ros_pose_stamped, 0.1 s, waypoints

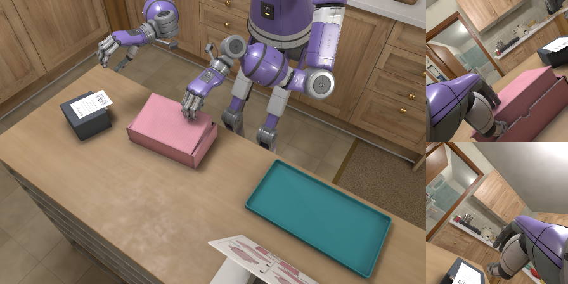R 567 -247 185, 71 -24 -67, 63 -21 74, 31, tips 15 24 124, 21 70 125, 4 70 125, -12 71 121. L 511 20 100, 35 -4 -94, -93 8 -35, 35, tips 15 -23 124, 21 -73 126, 4 -73 125, -12 -67 122. Base. Camera 1064 487 864, -50 -36 -79, -58 82 0
right_pose: {position: {x: 0.5668, y: -0.2465, z: 0.1854}, orientation: {x: 0.741, y: 0.534, z: 0.237, w: 0.331}}
right_gripper: {position: 0.0307}
right_thumb: {thumb_x: 0.0149, thumb_y: 0.0240, thumb_z: 0.1243}
right_index: {index_x: 0.0212, index_y: 0.0698, index_z: 0.1252}
right_middle: {middle_x: 0.0038, middle_y: 0.0696, middle_z: 0.1253}
right_ring: {ring_x: -0.0122, ring_y: 0.0708, ring_z: 0.1213}
left_pose: {position: {x: 0.5109, y: 0.0196, z: 0.0997}, orientation: {x: -0.664, y: 0.726, z: -0.134, w: 0.120}}
left_gripper: {position: 0.0355}
left_thumb: {thumb_x: 0.0151, thumb_y: -0.0228, thumb_z: 0.1244}
left_index: {index_x: 0.0206, index_y: -0.0732, index_z: 0.1260}
left_middle: {middle_x: 0.0042, middle_y: -0.0734, middle_z: 0.1255}
left_ring: {ring_x: -0.0124, ring_y: -0.0671, ring_z: 0.1215}
base: {forward: 0.0000, left: 0.0000, turn_left: 0.000}

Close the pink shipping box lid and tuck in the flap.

right_pose: {position: {x: 0.5666, y: -0.2455, z: 0.1842}, orientation: {x: 0.741, y: 0.534, z: 0.240, w: 0.329}}
right_gripper: {position: 0.0302}
right_thumb: {thumb_x: 0.0150, thumb_y: 0.0243, thumb_z: 0.1240}
right_index: {index_x: 0.0212, index_y: 0.0691, index_z: 0.1252}
right_middle: {middle_x: 0.0038, middle_y: 0.0696, middle_z: 0.1247}
right_ring: {ring_x: -0.0122, ring_y: 0.0710, ring_z: 0.1213}
left_pose: {position: {x: 0.5054, y: 0.0193, z: 0.0949}, orientation: {x: -0.668, y: 0.738, z: -0.069, w: 0.063}}
left_gripper: {position: 0.0429}
left_thumb: {thumb_x: 0.0151, thumb_y: -0.0198, thumb_z: 0.1244}
left_index: {index_x: 0.0206, index_y: -0.0752, index_z: 0.1250}
left_middle: {middle_x: 0.0042, middle_y: -0.0764, middle_z: 0.1255}
left_ring: {ring_x: -0.0124, ring_y: -0.0741, ring_z: 0.1215}
base: {forward: -0.0001, left: -0.0005, turn_left: 0.000}
